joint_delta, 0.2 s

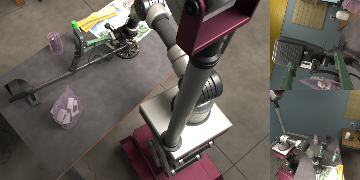R joints 4 76 4 81 86 95 86, 595 248 180, -4 99 11, 44 12 -89, 96. Torso joints 304. Camera -215 412 1142, 42 -23 -88, -49 -87 0

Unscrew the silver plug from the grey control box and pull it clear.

R500499499499498499516500
